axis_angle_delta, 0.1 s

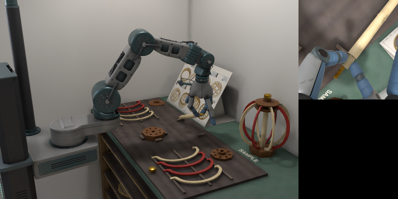R 647 -102 127, 4 11 -99, 100 -9 3, 11, tips 0 -14 157, 113 0 147, 0 15 157, -113 0 147. Base. Camera -287 -1317 753, 45 82 -35, 87 -49 -2

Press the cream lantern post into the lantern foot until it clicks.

position: -0.2 1.2 2.0; rotation: -0.68 -0.74 0.00 1.1; gripper: 0.0; thumb: 0.0 0.3 -0.1; index: -0.1 0.0 0.0; middle: 0.0 -0.5 -0.2; ring: 0.1 0.0 0.0
base: 0.0 0.0 0.0
